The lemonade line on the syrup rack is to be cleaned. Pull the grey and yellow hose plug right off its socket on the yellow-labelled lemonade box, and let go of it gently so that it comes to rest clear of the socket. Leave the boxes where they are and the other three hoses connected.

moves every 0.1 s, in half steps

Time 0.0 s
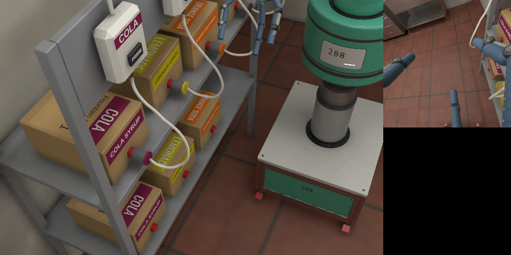C549 R526675464475556421405469508128e627549569

R500500500500500500462
R500504500502500501500
R500512500506502502500
R498524501512506503500
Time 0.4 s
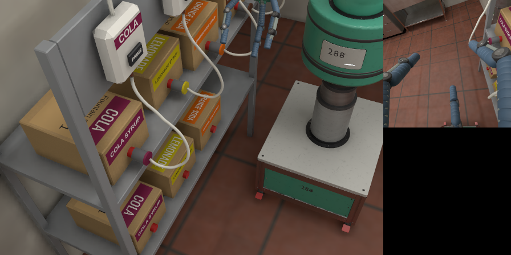C549 R526677464474558423406468508101e627549569

R495540503518508503500
R495554503526510505500
R493564504531514509500
R494566507532516511500
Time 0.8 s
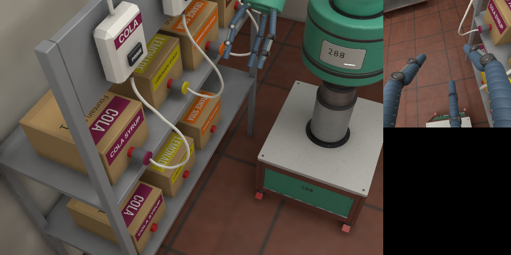C549 R524690465465571439408462509090e624549566

R494566507533516509500
R492566506533516509500
R490566508530516510500
R491562510530516512500
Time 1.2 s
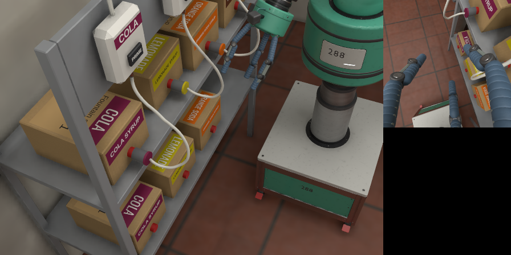C549 R522704466453580461412453510090e617551559

R491560510530516512500
R491558510531518515500
R488556513531518515500
R487554515529518516500
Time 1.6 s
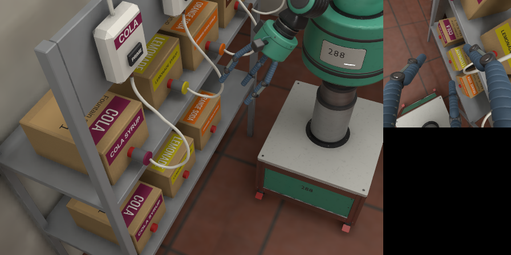C549 R520717469442580487419442509090e610556545

R486554515527518516500
R485548517526516518500
R483544518526516520500
R482542522525516521500
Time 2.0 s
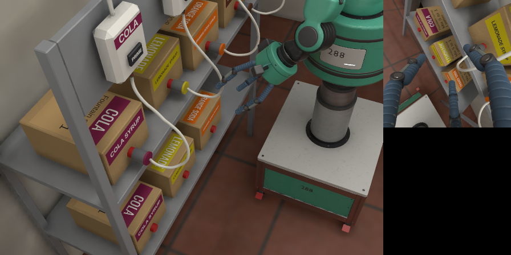C549 R516727473431572511428431506090e602565527

R479538525525516523500
R474532526522516525500
R471528529520516526500
R466522532519514530500
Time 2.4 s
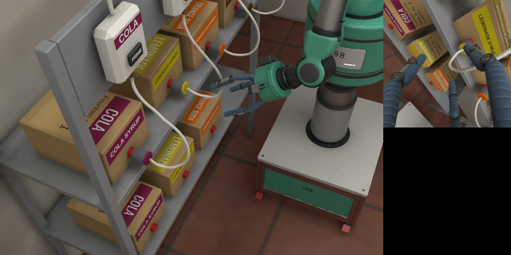C549 R511734479422555530443418501090e596577509

R461520535518510532500
R457518536514508533500
R454516537511506534500
R454516533509504534500
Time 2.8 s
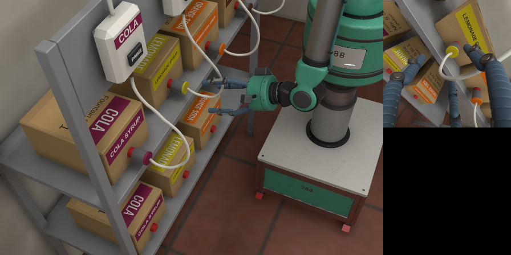C549 R501738487414531540464407495090e588593497

R457518528508502529500
R467514522506502522500
R477508514504500516500
R488504507
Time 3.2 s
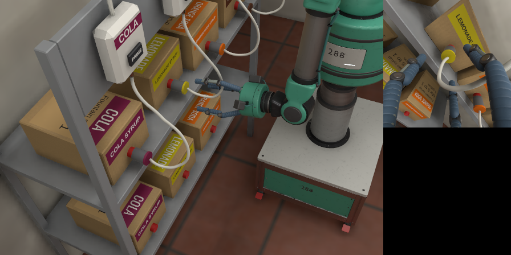C549 R495741491411517542478403491090e580606492

R495502505501500504500
hold
hold
Re507500512
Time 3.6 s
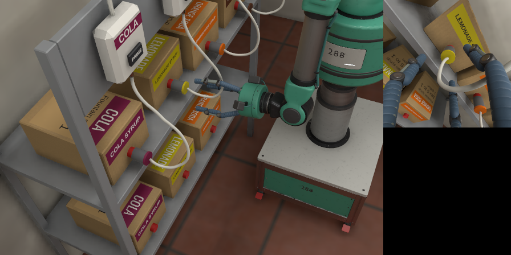C549 R494741491411515542479403491090e580607491

hold
R499500502500500500495
R493502504499500502500
R485504510498500508481
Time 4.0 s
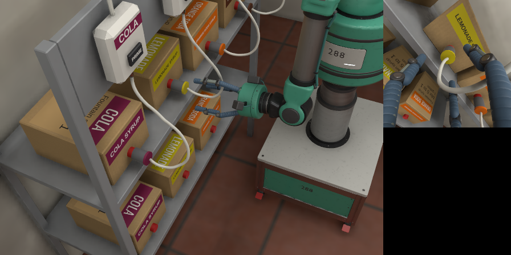C549 R493741492411514542480402491090e579608492

R469508521496500513500
R459510528495498517472
R452510532497498518500
R453508528496500513500
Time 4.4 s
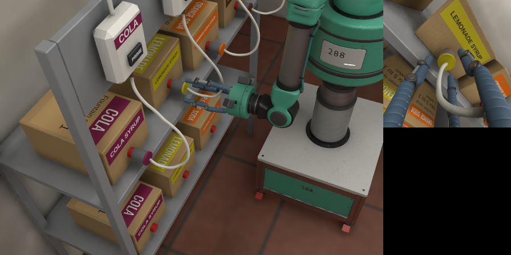C549 R484743498409505542492400494062e572615493

R456506523498500508500
R464502519
R471500515
R479500509500500500460
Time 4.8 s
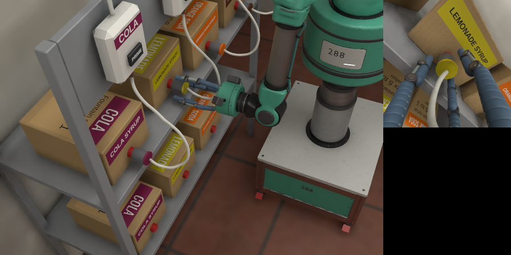C549 R477744502409503542495400495062e566618496

R488500505500500500460
R495500503500498500460
hold
R500500500500500500460
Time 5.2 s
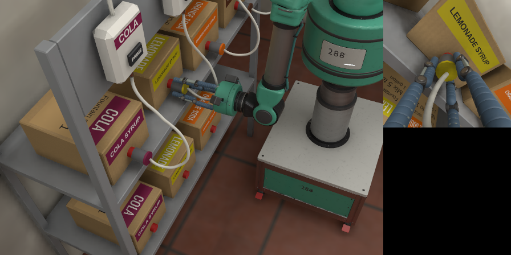C549 R476744502409502541495400494039e564619497

R500500500501500498490
R500500500501500498490
R500500500498500499490
hold
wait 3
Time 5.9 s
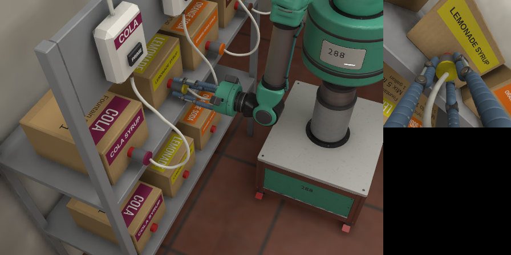C549 R475744502409502541495400494038e564619496

R521500491
R540500484
R556500476
R545498479
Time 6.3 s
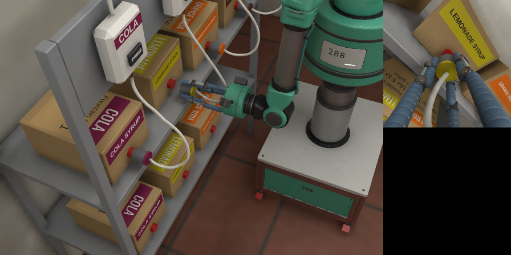C549 R483744499409504541494400495038e569618494

R528500487
R521498491
R507500496502500501500
hold
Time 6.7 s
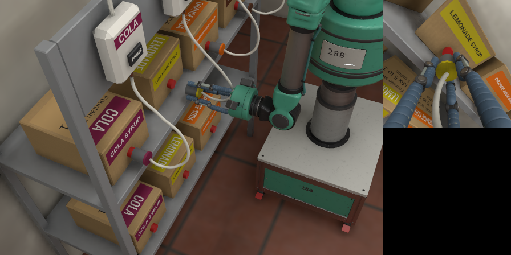C549 R487744497409503541494400494038e572618492

hold
hold
R505500495501498498500
R512502487500496492500
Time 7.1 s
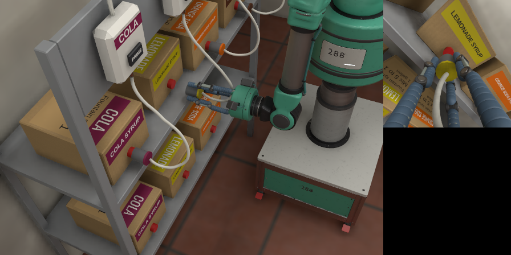C549 R488744496409504540493400494038e573618492

R521506477502494486500
R529510469503490480500
R531518463505486474500
R527524464507484469500
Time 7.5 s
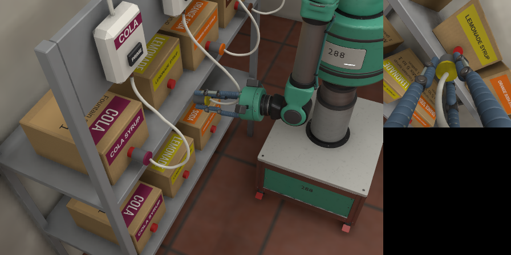C549 R494747489407518533478403490038e578612491

R516534473507484467500
R507540481507484467500
R502546486505482466500
R499548489505482466500
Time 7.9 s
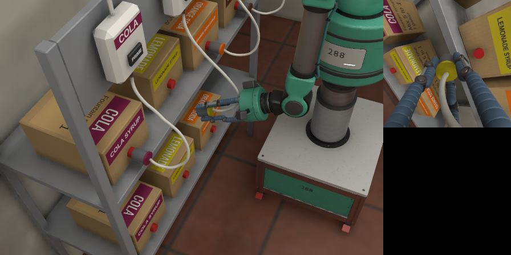C549 R495757485411539523457412481038e579605494

R500548494505482468500
R498550491505482468500
R498550491507484467500
R498548493507484467500
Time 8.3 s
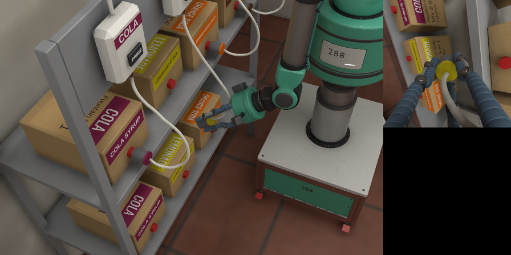C549 R495768483420558515440426470038e575602498

R492544500505484468500
R482540505504484470500
R473534509503486474500
R472528513503490480500
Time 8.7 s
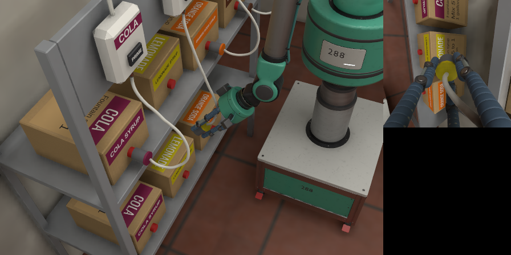C549 R490776484433573509430440461038e567600504

R476518512502494486500
R483512508502496492533
R493504504
R499502502500498500500
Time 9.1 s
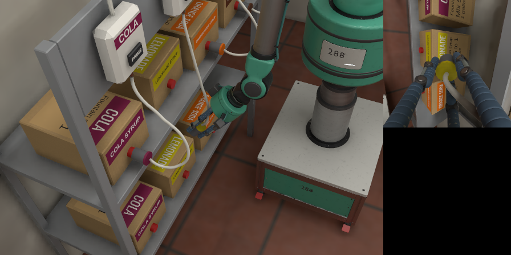C549 R487779486436577508428445458038e562600506

hold
R499500502500500500500
R498500499
hold
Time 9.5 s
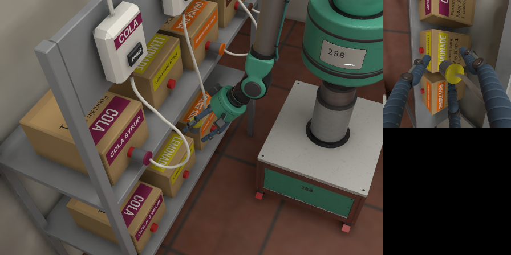C549 R487779486437577508428445458072e562600507

hold
hold
R506494500
R515486498500500500507
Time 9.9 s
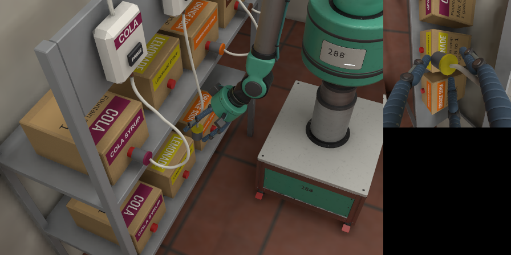C549 R488778486436577508428445458072e562600507

R528476497
R537470496500500500514
R542468497
R545464494500500500511
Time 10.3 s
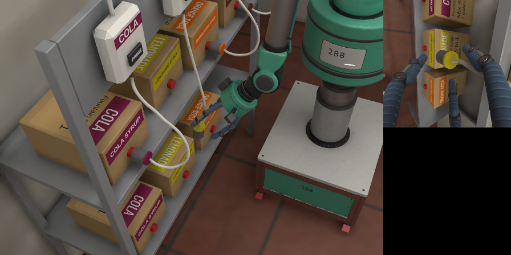C549 R496772485436577507428444458089e568594507

R551462495
R558460493500502500517
R569458492
R573456491501500498516
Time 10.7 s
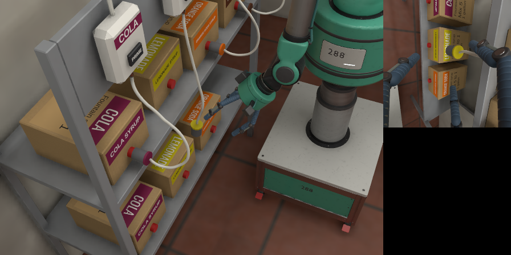C549 R510763483436577507428444459117e579585508

R566458493
R554468494501500498504
R537478496
R521486498
